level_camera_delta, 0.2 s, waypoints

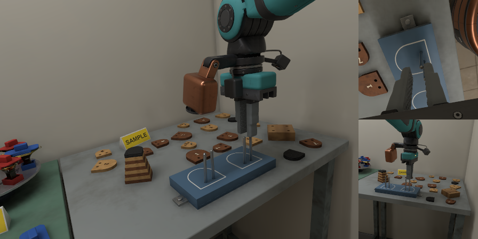R 129 166 446, -1 100 0, 48 0 -88, 18. Camera 263, -3 28 96, 99 11 0

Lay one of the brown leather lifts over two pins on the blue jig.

R471486521500546500540
